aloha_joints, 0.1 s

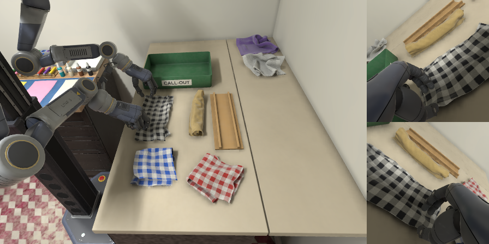R joints 45 40 -128 104 -11 -71 92, 366 -32 42, 7 7 -99, 99 7 8, 27, tips 15 26 124, 24 68 125, 6 68 126, -10 40 66, -21 40 59. L joints 34 -27 -21 110 12 -48 -27, 368 167 42, 8 -8 -99, -99 9 -8, 26, tips 15 -26 124, 24 -68 125, 6 -67 125, -10 -40 66, -22 -39 60. Torso joints 807. Base. Camera 602 -631 641, -8 71 -70, 100 4 -7
[0.588, -0.469, -0.362, 1.928, 0.218, -0.834, -0.476, 0.28, 0.015, -0.026, 0.124, 0.024, -0.068, 0.125, 0.006, -0.067, 0.125, -0.010, -0.040, 0.066, -0.022, -0.039, 0.060, 0.791, 0.705, -2.226, 1.814, -0.190, -1.236, 1.598, 0.28, 0.015, 0.026, 0.124, 0.024, 0.068, 0.125, 0.006, 0.068, 0.126, -0.010, 0.040, 0.066, -0.021, 0.040, 0.059, 0.807, 0.000, 0.000, 0.000]

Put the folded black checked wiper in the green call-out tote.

[0.603, -0.434, -0.398, 1.956, 0.174, -0.920, -0.423, 0.27, 0.015, -0.026, 0.124, 0.024, -0.068, 0.125, 0.006, -0.068, 0.126, -0.010, -0.040, 0.065, -0.022, -0.039, 0.060, 0.782, 0.723, -2.177, 1.843, -0.123, -1.251, 1.546, 0.28, 0.015, 0.026, 0.124, 0.024, 0.068, 0.125, 0.006, 0.068, 0.125, -0.010, 0.041, 0.066, -0.021, 0.039, 0.060, 0.806, 0.000, 0.000, 0.000]
